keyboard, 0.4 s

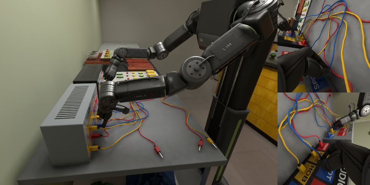R -189 353 854, -56 82 7, 10 15 -98, 0, tips 17 32 103, 14 46 104, 5 38 53, -8 35 47, -18 34 43. L -144 419 532, -32 93 -18, 3 -18 -98, 0, tips 13 -31 105, 15 -39 104, 5 -38 53, -8 -35 48, -18 -34 43. Base. Camera 460, 1 44 90, 100 -2 0

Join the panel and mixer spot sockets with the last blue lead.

R> d7 f2 w1 z12 thumb -2 -21 5 index -4 23 6 middle 0 -1 8 ring 0 -1 4 little 0 -1 4 L> d13 w1 z13 thumb -2 26 5 index -5 -33 7 middle 0 2 8 ring 0 1 8 little -1 0 4 B 2 0 -0.1
